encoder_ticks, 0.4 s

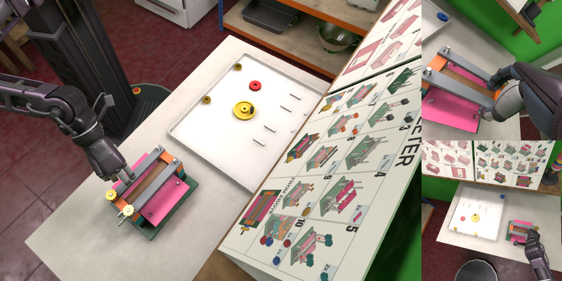R joints 99 108 -109 110 55 -55 52, 343 -533 165, 0 0 -100, 78 -62 0, 38, tips 12 14 104, 20 65 106, 5 65 105, -9 34 55, -18 32 49. Torso joints 677. Base. Camera 633 -745 802, -14 46 -88, 97 22 -4
3176,3279,805,3298,2671,1420,2643,38,12,14,104,20,65,106,5,65,105,-9,34,55,-18,32,49,677,0,0,2048

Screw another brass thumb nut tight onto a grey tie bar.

3157,3259,827,3370,2737,1467,2498,38,12,14,104,20,65,106,5,65,105,-9,34,55,-18,32,50,672,0,0,2048
